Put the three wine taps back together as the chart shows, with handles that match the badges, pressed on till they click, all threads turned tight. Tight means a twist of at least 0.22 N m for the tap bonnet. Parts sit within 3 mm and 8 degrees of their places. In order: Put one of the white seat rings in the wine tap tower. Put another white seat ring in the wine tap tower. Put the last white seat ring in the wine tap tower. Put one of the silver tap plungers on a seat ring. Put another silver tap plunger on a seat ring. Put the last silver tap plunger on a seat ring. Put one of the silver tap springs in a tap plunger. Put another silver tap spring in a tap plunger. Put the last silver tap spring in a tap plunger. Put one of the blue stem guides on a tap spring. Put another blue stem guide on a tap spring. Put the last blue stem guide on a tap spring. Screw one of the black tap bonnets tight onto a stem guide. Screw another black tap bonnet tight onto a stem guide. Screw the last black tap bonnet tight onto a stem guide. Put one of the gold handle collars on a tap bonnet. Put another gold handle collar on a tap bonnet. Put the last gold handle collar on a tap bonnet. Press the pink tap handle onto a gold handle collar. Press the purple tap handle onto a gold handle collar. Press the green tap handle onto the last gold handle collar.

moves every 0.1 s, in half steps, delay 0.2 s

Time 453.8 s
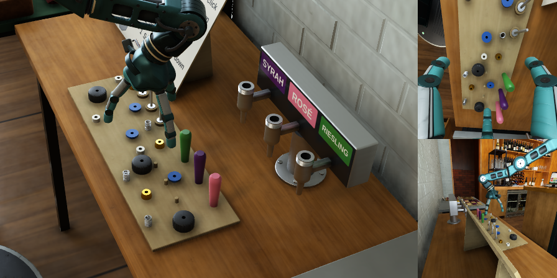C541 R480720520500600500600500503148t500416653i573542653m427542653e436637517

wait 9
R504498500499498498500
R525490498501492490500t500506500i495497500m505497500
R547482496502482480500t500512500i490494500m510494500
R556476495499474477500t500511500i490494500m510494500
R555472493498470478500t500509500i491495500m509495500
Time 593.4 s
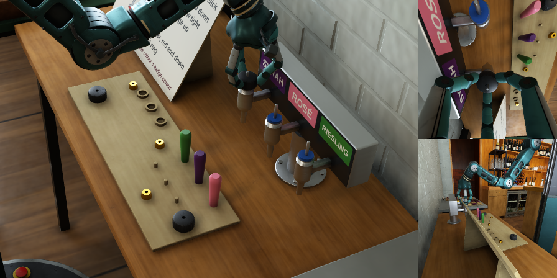C541 R528704533500600500402500518036t500474651i522513651m477513652e454669511

R500502500500558500500
R500502500500574500500
R501502502499578503500
R500502500499576503500
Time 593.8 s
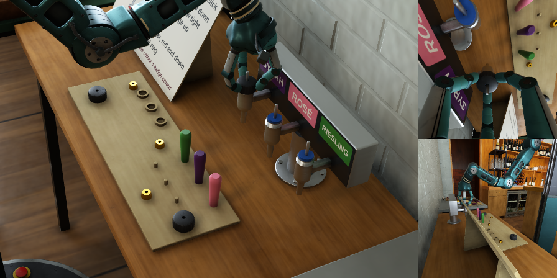C541 R528705533501600500411500545036t500474651i522513651m477513652e456666514

R500502500500570500500
R500502500500546500500
R500502500498518501500
hold
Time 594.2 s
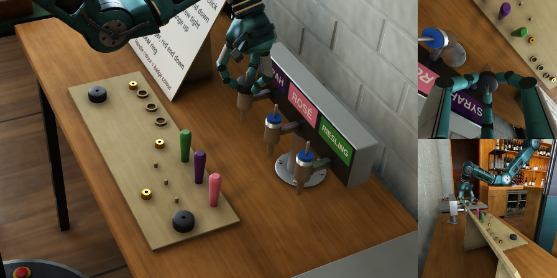C541 R528705533501600500445500584036t500474651i522513651m477513652e461661518

hold
Rt500511496i487492495m515492494
R500500500t500504499i495497499m505497499
Rt500499500i501500500m499500500
R504500495501496502500t500499500
R522502474501484502500t500498500i501501500m499501500
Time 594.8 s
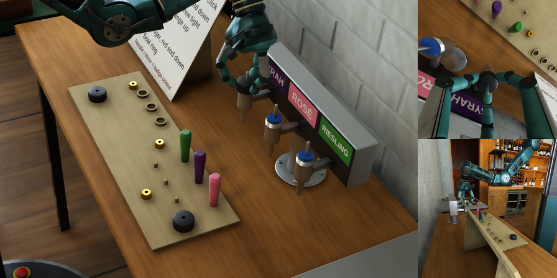C541 R528705533500600500448500586038t500473652i523513652m476514652e462660518

R537502462500470500500t500498500i502501500m499501500
R525500491499462498500t500497500i500500499m499501499
R501500539502462499500i498499498
R481500571502462499500
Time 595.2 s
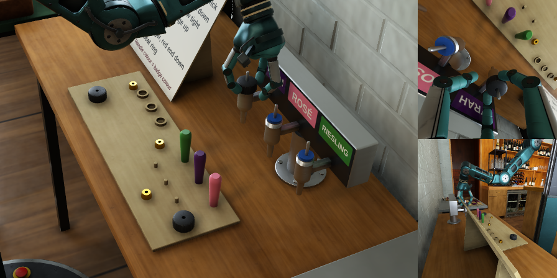C541 R532705529499600500434500575045t500470652i528516652m474515652e463661515

R474498574502464499500i494496498
R471500528499476498500i491495497
R467502474i495497499
R461502439i500500501
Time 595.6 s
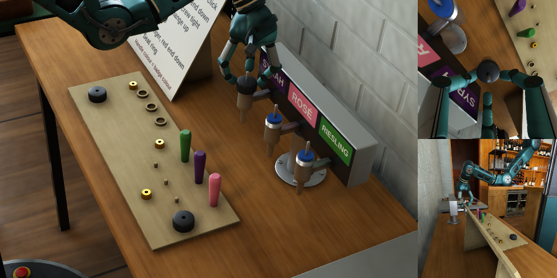C541 R528705540500600500418500557046t500468652i527515651m473516652e458663518

R457504433
R489502460t500509498
R537498488m499500500
R570500498t500501500i501500500
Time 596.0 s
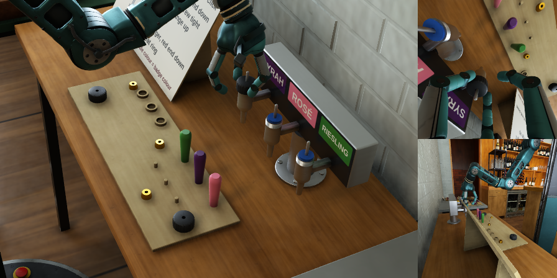C541 R523705529500600500417500556047t500469652i526515652m471517652e453669512

R576502497500502500500t500499500m505497499
R538502511m507496499
R490498537t500498500m503498500
R466496562m501500500
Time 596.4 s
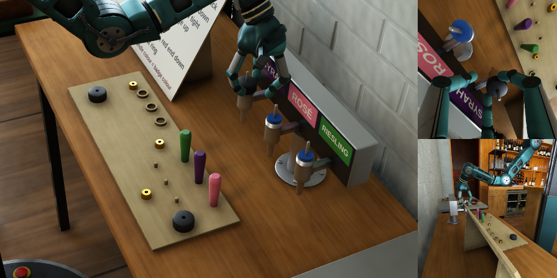C541 R534706531499600500418499557048t500469652i529517652m472516652e461663514

R464498570i495497499
R470500531i492495498
R471502476
R464504440t500501500i499500500m499500500
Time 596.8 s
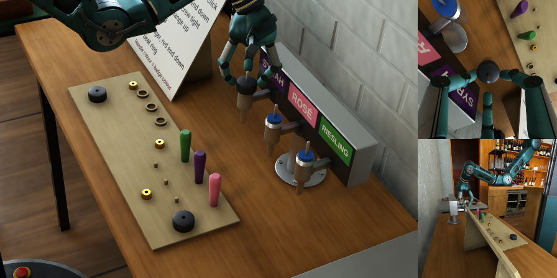C541 R527705540501600500417501556048t500467652i528516652m473516652e458663518

R458504430
R488500455t500508499
R536496486i501501500
R569500501t500501500
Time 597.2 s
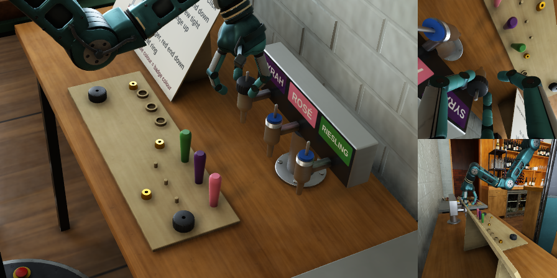C541 R523705529500600501417499556049t500467652i527515652m470517653e453669512

R575502499t500499500
R537504514m508496498
R491498539m503498499
R468496561i498499500m501500500
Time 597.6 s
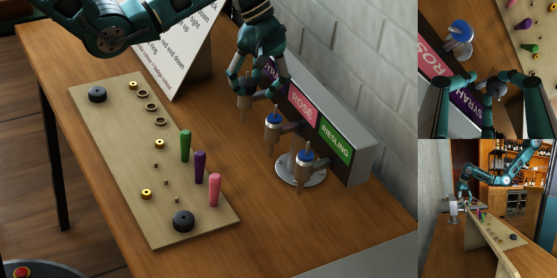C541 R534706531499600500418499557050t500468652i530517652m471517652e461663514

R465496568
R468500532i492496499
R469504477
R464504440i499500500
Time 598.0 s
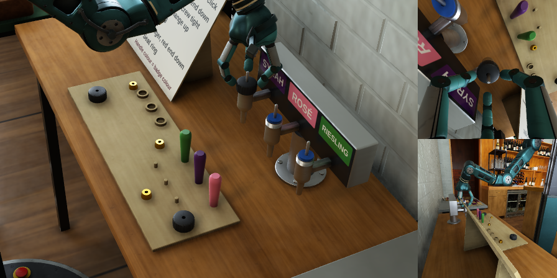C541 R527705540501600500417501556049t500467652i529517652m472516652e458663518

R458504430
R489500457t500508499
R536498486
R569500501t500501500m501499500
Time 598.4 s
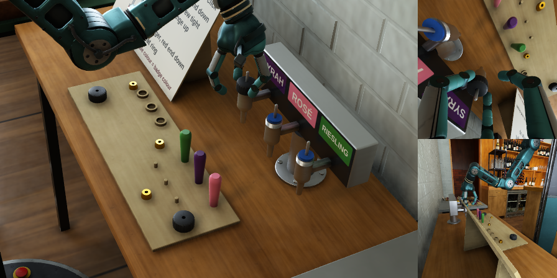C541 R523705529500600501417499556050t500467652i528516652m470517653e453669512

R575502499t500499500m505497499
R539502513m507496498
R490500537t500499500m503498499
R467496559m501500500
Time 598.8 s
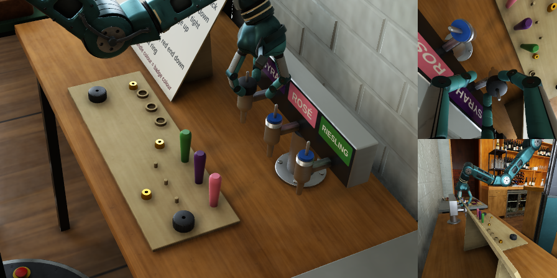C541 R534706531499600500418499557051t500468652i531518653m471517652e461663514

R467496571
R483498556i493496498
Ri496498499m499500500
Ri499500500
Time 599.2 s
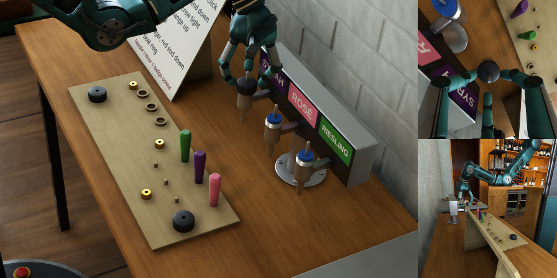C541 R528705542500600500418500557049t500467652i529517652m472516652e459662519

hold
R497498495
Ri501500500
hold
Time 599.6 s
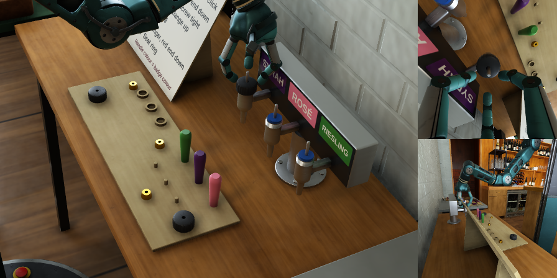C541 R529705541500600500418500557049t500467652i528516652m471517652e459662519

R499502503
hold
hold
hold
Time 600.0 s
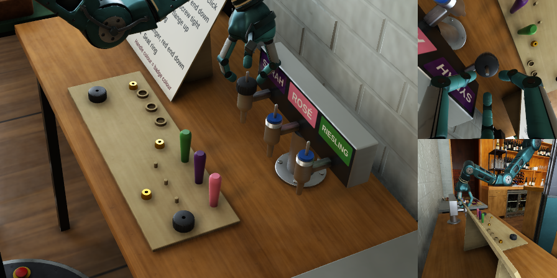C541 R529705542500600500418500557050t500467652i529517652m471517652e459662519

R498498501
R491498489
R480500465
R467502445
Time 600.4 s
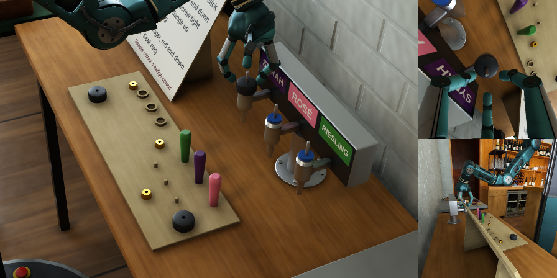C541 R528705541500600500418500557050t500467652i529517652m471517652e458663519

R454502435t500502500
R469502448t500507499
R518500477t500507498
R558500494t500502499
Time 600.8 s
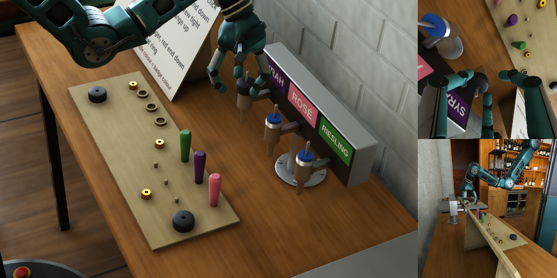C541 R522705530500600500418500557051t500465653i529517652m471517652e452670512

R576502497
R557502504t500499501m506497499
R513500527m506496499
R476498551m502499500
